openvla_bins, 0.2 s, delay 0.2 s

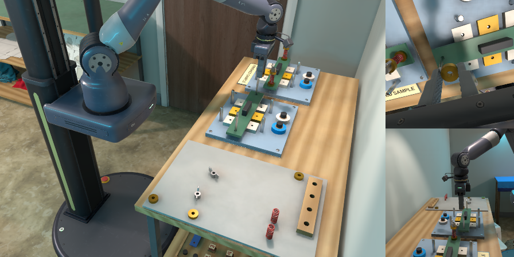R 249 -206 1228, 0 79 62, -41 56 -72, 27. Base. Camera 1531, 1 -79 -62

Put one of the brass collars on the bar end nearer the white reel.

128 128 132 128 128 128 0 128 128 128
